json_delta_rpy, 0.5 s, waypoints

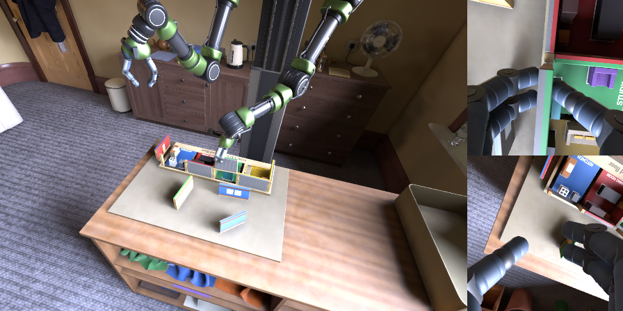R 490 -424 453, 0 0 -100, -56 83 0, 30, tips 0 -24 146, 12 23 146, -12 23 147. L 488 -112 169, 8 -23 -97, -100 -3 -8, 7, tips 0 12 145, 12 -12 146, -12 -11 146. Base. Camera 1152 89 825, -72 -15 -68, -28 96 8

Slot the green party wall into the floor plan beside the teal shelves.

{"right": {"position": {"x": 0.3, "y": 0.8, "z": 0.1}, "rotation": {"roll": -0.1, "pitch": 0.0, "yaw": 0.0}, "thumb": {"thumb_x": 0.0, "thumb_y": 0.1, "thumb_z": 0.0}, "index": {"index_x": 0.0, "index_y": 0.5, "index_z": 0.0}, "middle": {"middle_x": 0.0, "middle_y": -0.5, "middle_z": -0.1}}, "left": {"position": {"x": -0.3, "y": -0.9, "z": 15.2}, "rotation": {"roll": 0.2, "pitch": 0.1, "yaw": 0.0}, "grip": 0.00, "thumb": {"thumb_x": 0.0, "thumb_y": -9.4, "thumb_z": -3.4}, "index": {"index_x": 0.0, "index_y": 7.7, "index_z": -2.8}, "middle": {"middle_x": 0.0, "middle_y": 8.1, "middle_z": -2.6}}}
